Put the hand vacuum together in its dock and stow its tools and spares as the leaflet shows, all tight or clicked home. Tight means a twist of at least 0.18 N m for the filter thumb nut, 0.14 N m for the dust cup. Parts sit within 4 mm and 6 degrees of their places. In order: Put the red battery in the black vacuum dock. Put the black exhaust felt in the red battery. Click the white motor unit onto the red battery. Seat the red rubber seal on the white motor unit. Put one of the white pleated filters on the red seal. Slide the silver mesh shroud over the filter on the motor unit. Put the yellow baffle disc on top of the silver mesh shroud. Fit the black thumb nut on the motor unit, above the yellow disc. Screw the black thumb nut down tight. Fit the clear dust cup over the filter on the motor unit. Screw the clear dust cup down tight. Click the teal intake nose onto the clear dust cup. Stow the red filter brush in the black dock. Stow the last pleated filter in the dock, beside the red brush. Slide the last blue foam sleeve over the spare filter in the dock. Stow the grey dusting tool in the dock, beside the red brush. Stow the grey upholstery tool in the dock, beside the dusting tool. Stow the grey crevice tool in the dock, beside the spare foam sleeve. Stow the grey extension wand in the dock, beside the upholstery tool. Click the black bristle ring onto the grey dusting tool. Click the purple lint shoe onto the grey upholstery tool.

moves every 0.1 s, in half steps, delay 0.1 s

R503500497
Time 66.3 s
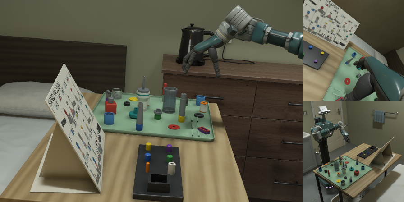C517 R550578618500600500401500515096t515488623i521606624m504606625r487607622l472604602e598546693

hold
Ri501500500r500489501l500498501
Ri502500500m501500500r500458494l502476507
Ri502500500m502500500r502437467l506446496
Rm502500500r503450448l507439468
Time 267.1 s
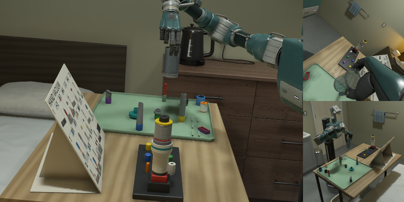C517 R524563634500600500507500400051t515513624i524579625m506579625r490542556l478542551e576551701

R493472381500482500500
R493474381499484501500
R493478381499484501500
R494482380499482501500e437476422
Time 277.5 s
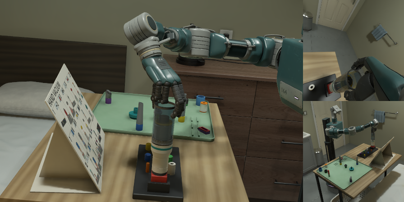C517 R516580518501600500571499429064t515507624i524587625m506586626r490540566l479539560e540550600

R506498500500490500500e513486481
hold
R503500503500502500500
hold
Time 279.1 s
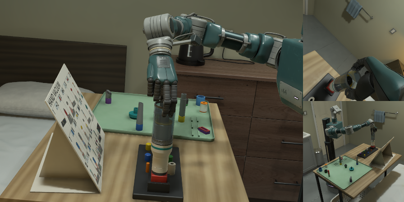C517 R516580518500600501507501400052t514513624i524580626m506580626r490540564l479539558e537541617

R506496497500596500500t501515498i499491499m500490498r500500497l501501498
R504496496500594500500l501501498e541402481
R504496496499594501500r500500497l500500498
R503496497499598501500i499492499m499491498r500500497l500500498e553420440
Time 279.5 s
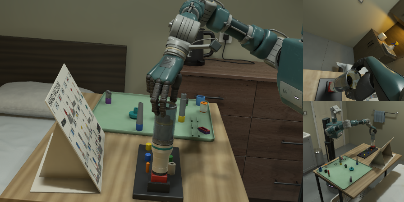C517 R516581518500600501438501422051t514513624i524579625m507579625r490540560l479540555e545519618

R504498499500604500500
R503498497500610500500r500501498l500501498e536480415
R501498496500614500500e509530411
R500498497500618500500e492570411
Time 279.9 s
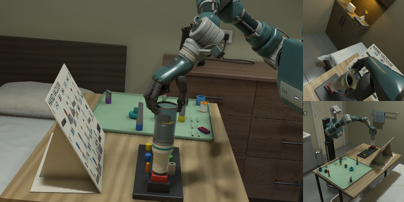C517 R516581518500600500404500474051t514513624i524579625m506579625r491541558l479541552e552511608

R500498500501618499500r499501499l500501499e489594405
R503498500501618499500e500604397
R506500503501608499500
R507500504503568500500r500501499e520550433
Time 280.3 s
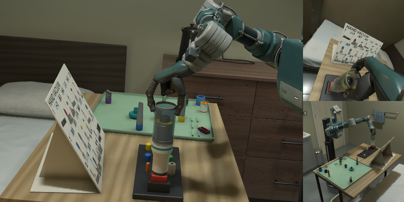C517 R516581517500600499418500558051t514513624i524579625m506579625r490542557l478542551e552531586

R507498504501528499500
hold
R503498503
hold
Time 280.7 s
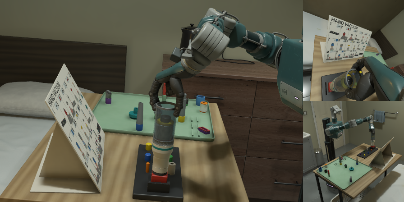C517 R516581518500600500426500567051t514513624i524579625m506579625r490542556l478542551e553533582

Rt501514498i499493499m500492498r500501499
Rt500507500i500497500m500496500
R503498500500498500500t500499500i500501500m500500501r500499500
R501498501500476500500m500501500r500499500
R501498501500440500500t500499500i500502500m500502500
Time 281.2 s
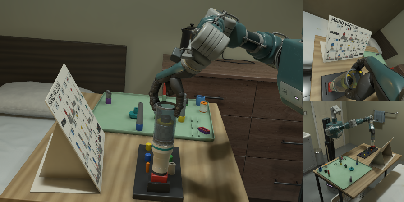C517 R516580517500600500425500566054t514511624i524580625m506580626r490542556l478542551e553533583

R503498503500414500500t500498500i500502500m500502499
R503498503500404500500t500497500i500503500m500503500e453506588
R501500501500402500500t500496500i500505500m500505500r500500503l500500502
R501500501500402500500i500505500r500499503l500499503
